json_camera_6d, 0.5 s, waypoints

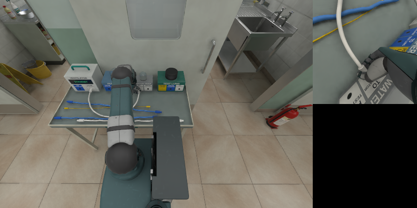R -160 -118 1117, 58 25 78, -80 34 49, 23, tips 20 31 123, 19 69 126, 7 69 126. Base. Head -90 54. Camera 885, 0 -58 -81
{"arm": {"position": [-0.160, -0.118, 1.117], "rotation": [0.142, 0.907, -0.397, -0.805, 0.339, 0.487], "gripper": 0.023, "thumb": [0.020, 0.031, 0.123], "index": [0.019, 0.069, 0.126], "middle": [0.007, 0.069, 0.126]}, "base": [0.000, 0.000, 0.000], "head": [-1.570, 0.949]}

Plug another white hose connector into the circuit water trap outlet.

{"arm": {"position": [-0.160, -0.111, 1.113], "rotation": [0.142, 0.902, -0.407, -0.805, 0.345, 0.484], "gripper": 0.018, "thumb": [0.015, 0.033, 0.124], "index": [0.024, 0.066, 0.125], "middle": [0.006, 0.065, 0.126]}, "base": [0.000, 0.000, 0.001], "head": [-1.567, 0.949]}
